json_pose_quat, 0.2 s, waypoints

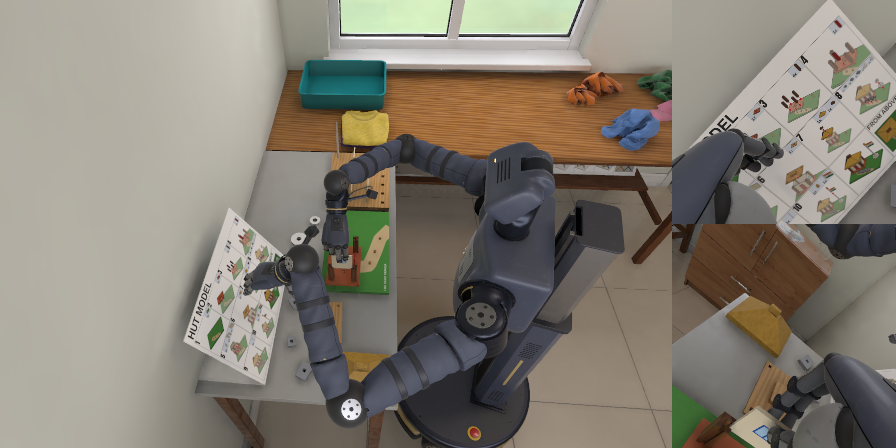R 464 31 157, -2 8 -100, -30 95 8, 0, tips 15 39 124, 24 54 125, 7 53 125, -10 43 56, -22 42 51. L 574 243 243, 0 0 -100, -100 0 0, 96, tips 15 12 123, 21 -106 124, 4 -106 125, -13 -107 122, -28 -104 102. Base. Camera 201 717 1187, 24 -59 -77, -94 -33 -4
{"right": {"position": [0.464, 0.031, 0.157], "rotation": [0.003, 0.154, -0.987, -0.041], "gripper": 0.000, "thumb": [0.015, 0.039, 0.124], "index": [0.024, 0.054, 0.125], "middle": [0.007, 0.053, 0.125], "ring": [-0.010, 0.043, 0.056], "little": [-0.022, 0.042, 0.051]}, "left": {"position": [0.574, 0.243, 0.243], "rotation": [0.000, 0.707, -0.707, 0.000], "gripper": 0.096, "thumb": [0.015, 0.012, 0.123], "index": [0.021, -0.106, 0.124], "middle": [0.004, -0.106, 0.125], "ring": [-0.013, -0.107, 0.122], "little": [-0.028, -0.104, 0.102]}, "base": [0.000, 0.000, 0.000]}

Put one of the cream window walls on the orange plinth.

{"right": {"position": [0.464, 0.031, 0.143], "thumb": [0.015, 0.048, 0.121], "index": [0.023, 0.051, 0.124], "middle": [0.006, 0.049, 0.123], "ring": [-0.010, 0.043, 0.055], "little": [-0.021, 0.041, 0.052]}, "left": {"position": [0.574, 0.242, 0.243]}}
